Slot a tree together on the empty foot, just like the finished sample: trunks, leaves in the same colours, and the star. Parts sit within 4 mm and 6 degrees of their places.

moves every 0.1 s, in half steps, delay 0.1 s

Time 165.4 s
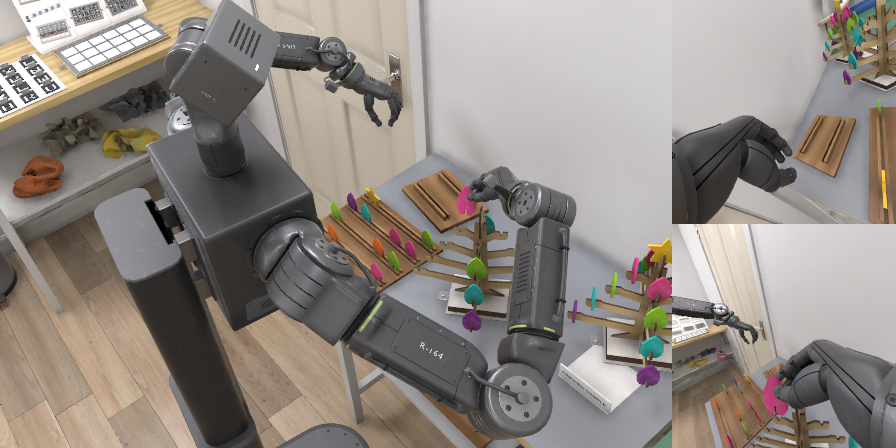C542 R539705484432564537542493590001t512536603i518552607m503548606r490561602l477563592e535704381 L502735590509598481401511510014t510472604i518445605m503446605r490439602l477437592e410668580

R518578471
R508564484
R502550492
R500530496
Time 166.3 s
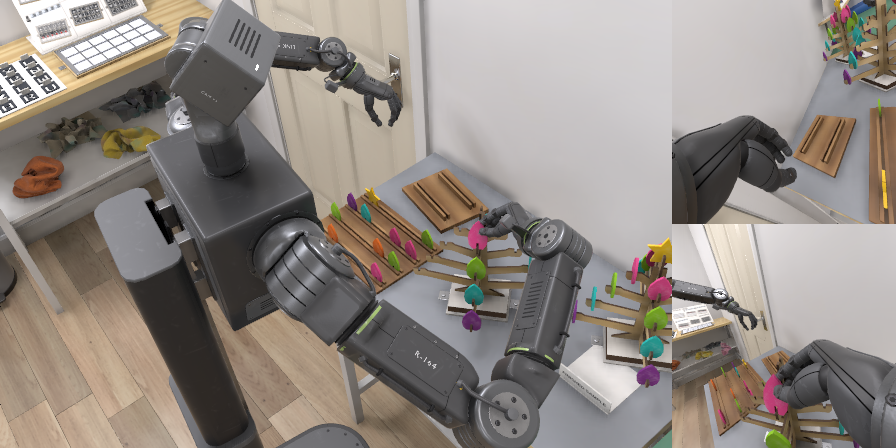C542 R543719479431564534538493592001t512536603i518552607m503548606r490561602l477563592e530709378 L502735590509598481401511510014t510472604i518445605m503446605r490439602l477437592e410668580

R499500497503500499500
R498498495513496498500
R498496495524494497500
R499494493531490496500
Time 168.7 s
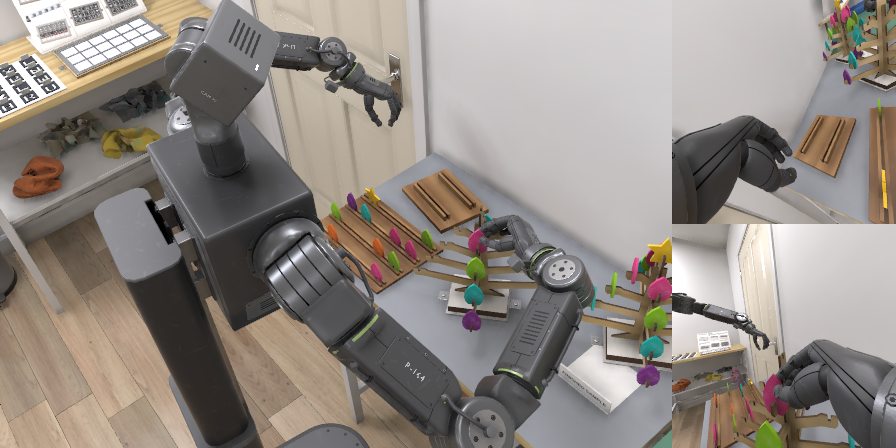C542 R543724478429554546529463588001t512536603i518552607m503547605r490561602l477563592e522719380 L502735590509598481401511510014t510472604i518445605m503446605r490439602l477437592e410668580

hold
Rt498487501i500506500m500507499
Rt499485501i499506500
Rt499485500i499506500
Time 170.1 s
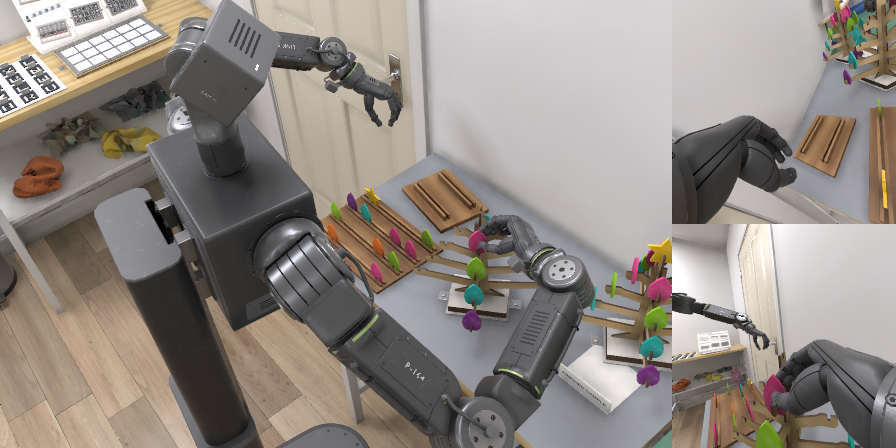C542 R543724478429554546529463588014t511528604i517555605m504555605r490561602l477563592e523719380 L502735591509598481401511510014t510472604i518445605m503446605r490439602l477437592e410668580

R507434538488510498500
R487430563477518497500
R471436580469524495500
R457444586464530495500
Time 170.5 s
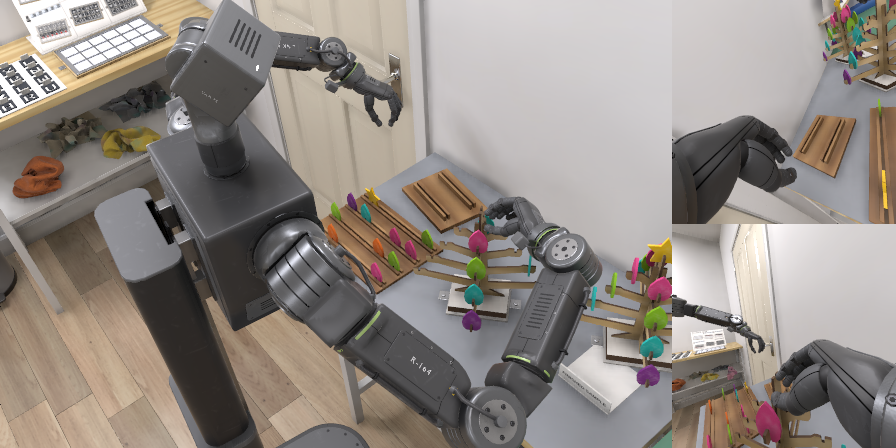C542 R545715482431557545532468589014t511528604i517555605m504555605r490561602l477563592e528715382 L502735590508598481401511510014t510472604i518445605m503446605r490439602l477437592e410668580

R451454587463534494500
R443464585464538495500
R438474587466540496500
R428488589470542498500
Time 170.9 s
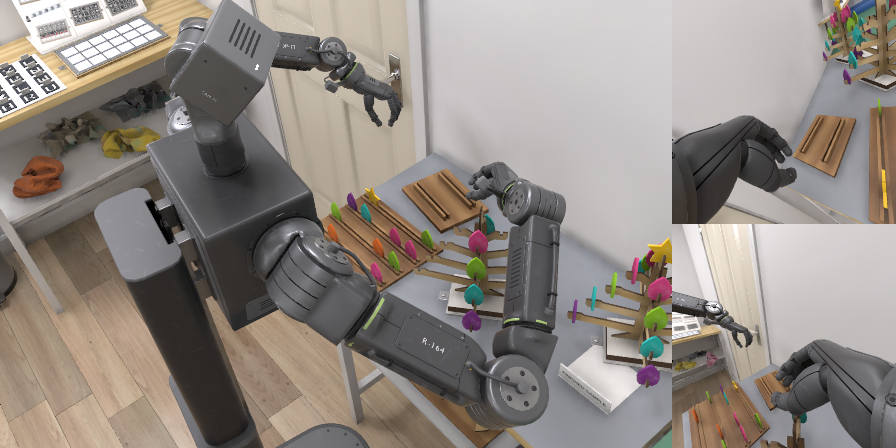C542 R539708496440568542546486588014t511528604i517555605m504555605r490561602l477563592e536707389 L502735591508598481401511510014t510472604i518445605m503446605r490439602l477437592e410668580

R417502592476546499500
R407520591485548499500
R397536588496550498500
R391550582509548500500
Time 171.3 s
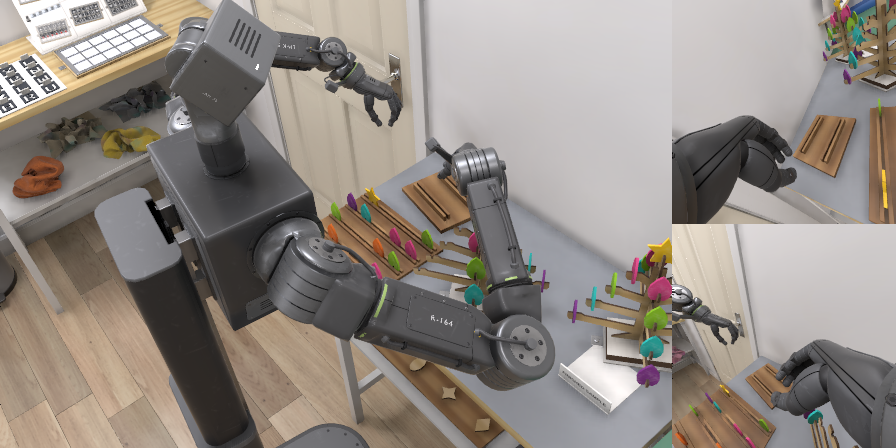C542 R527708511451575544565499576014t511528604i517555605m504555605r490561602l477563592e540707405 L502735591508598481401511510014t510472604i518445605m503446605r490439602l477437592e410668580

R388562574517546502500
R386572566521540502500
R387580560521534502500e396596565
R386586557515522501500e399582555
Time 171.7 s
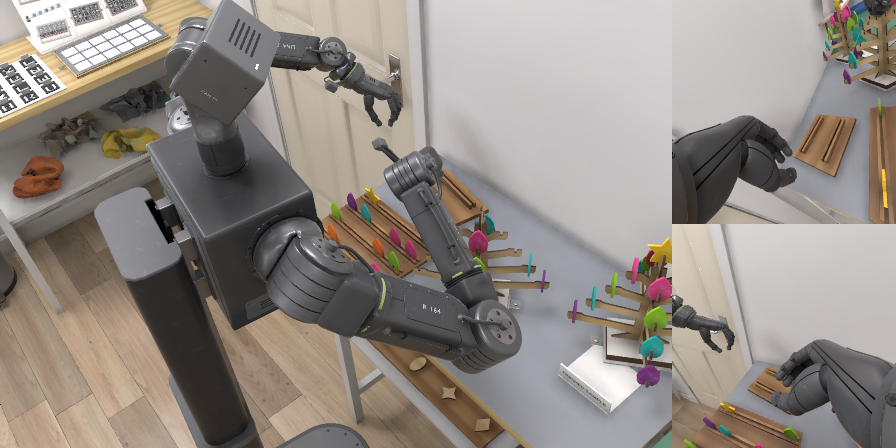C542 R511718525463572558582496557014t511528604i517555605m504554605r490561602l477563592e530720420 L502735591509598481401511510014t510472604i518445605m503446605r490439602l477437592e410668580

R389590556509512500500e406564550
R392594554e410552545
R398594552503502499500e415542541
R405594547e422536536
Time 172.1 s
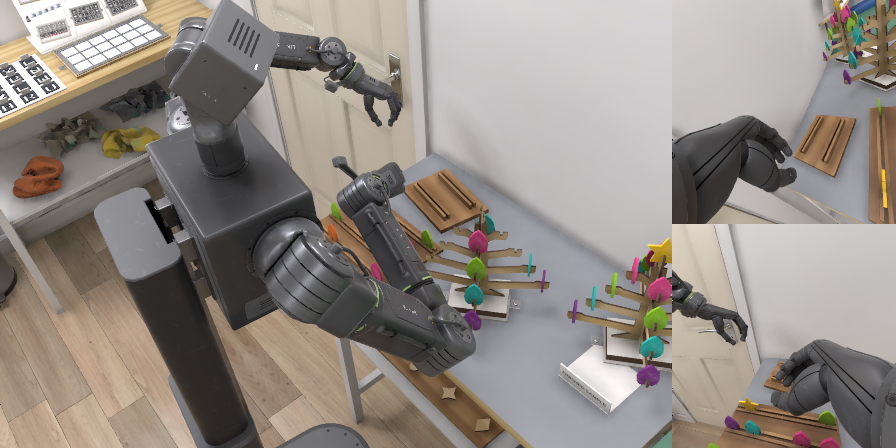C542 R494731535469568567587492548014t511528604i517555605m504555605r490561602l477563592e515732429 L502735591509598481401511510014t510472604i518445605m503446605r490439602l477437592e410668580

R415588541
R430580533
R446570526
R462560516
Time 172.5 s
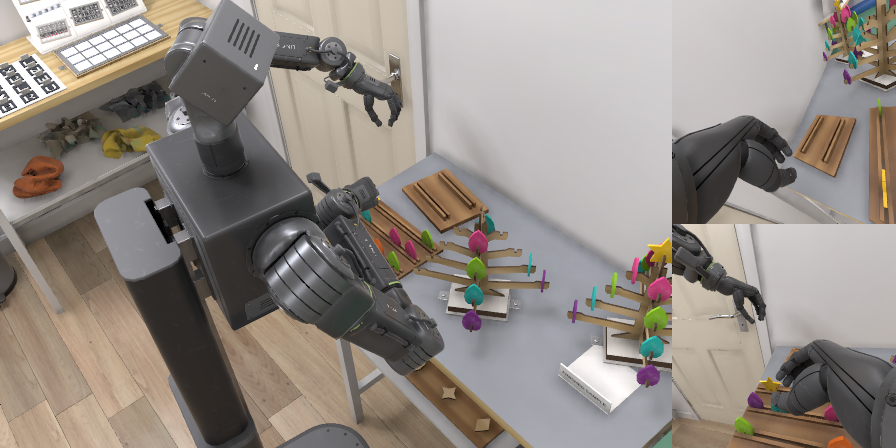C542 R480745542470567567588492548014t511528604i517555605m504555605r490561602l477563592e503737434 L502735591509598481401511510014t510472604i518445605m503446605r490439602l477437592e410668580

R475550509
R486532501
hold
R497506496
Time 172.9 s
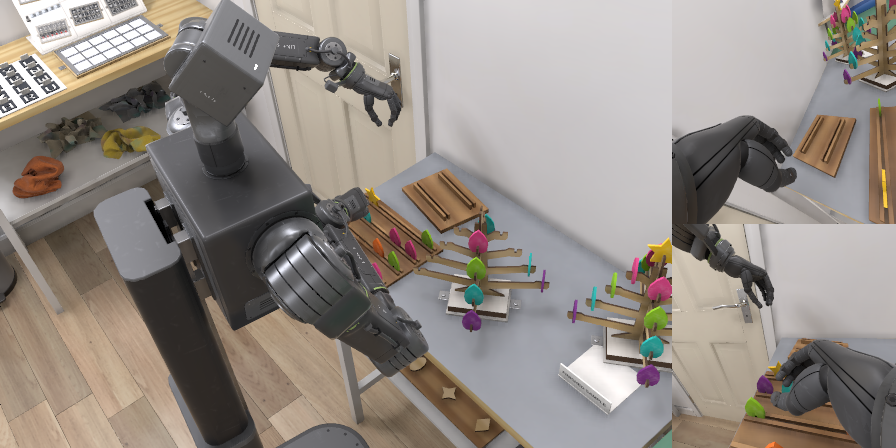C542 R475754545470568567587492548014t511528604i517555605m504555605r490561602l477563592e498739435 L502735591509598481401511510014t510472604i518445605m503446605r490439602l477437592e410668580

R499502497
hold
hold
Re511494506
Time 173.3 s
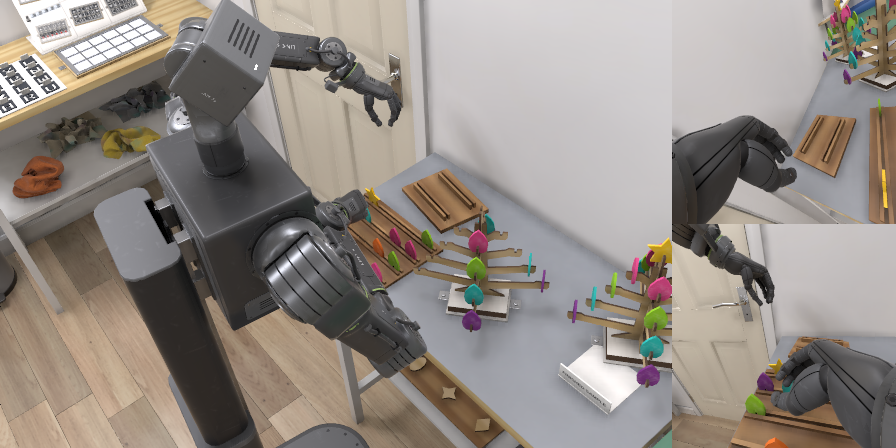C542 R475755545469568567587492548014t511528604i517555605m504555605r490561602l477563592e497739435 L502735591509598481401511510014t510472604i518445605m503446605r490439602l477437592e410668580

Re531482514
R499498497e550470524
Re563460531
R497502501e558458535
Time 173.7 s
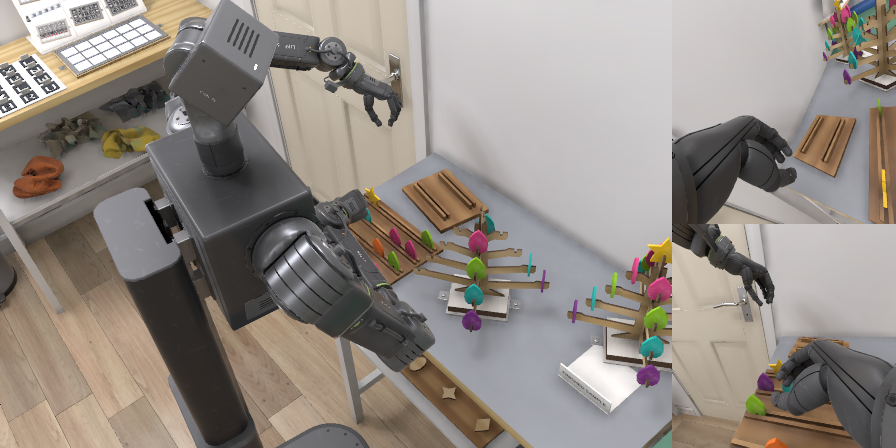C542 R474755545470568567587492548014t511528604i517555605m504554605r490561602l477563592e501737436 L502735591509598481401511510014t510472604i518445605m503446605r490439602l477437592e410668580

R494514511e531468535
R488528523e502484535
R481542535e468500531
R478550542e453508529
